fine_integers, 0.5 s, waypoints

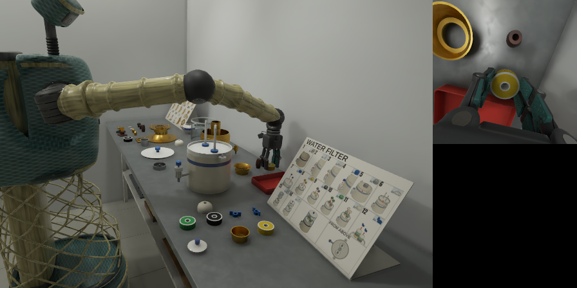R 953 -316 56, 0 1 -100, 100 4 0, 51. Base. Camera 204 -1388 557, 38 87 -31, 92 -38 4
95308,-31602,5574,-21724,-22633,-86,5057,0,0,0

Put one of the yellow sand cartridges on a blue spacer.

88769,-31213,18770,-21712,-22631,-87,4078,0,1,1
